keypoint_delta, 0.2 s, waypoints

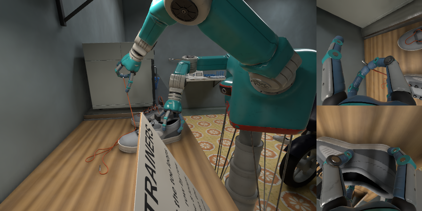R 41 309 628, -20 92 -34, 89 3 -46, 86, tips 0 -54 123, 60 0 123, 0 46 123, -57 0 124. L -167 86 714, -58 69 43, 74 22 64, 0, tips 0 6 111, 76 0 121, 0 -7 111, -76 0 121. Base. Camera 364, -1 30 95, 100 3 0

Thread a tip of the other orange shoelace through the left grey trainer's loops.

R500500500513501493487500506t501532495i448502490m510456483r535502496 L500477501496495502496495502t500492494i500500500m500513490r500500500 B500500500
